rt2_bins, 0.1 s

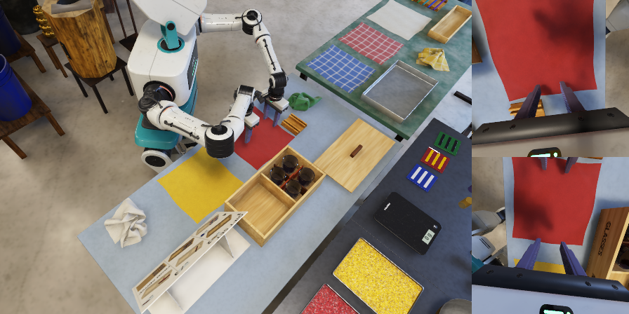R 366 -125 106, 1 0 -100, 74 -67 1, 51. L 492 35 40, 0 0 -100, -76 65 0, 51. Base. Camera 374 -951 1211, -2 54 -84, 100 9 4

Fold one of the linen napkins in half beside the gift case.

0 126 129 114 128 128 128 152 128 128 125 128 128 128 154 128 128 128
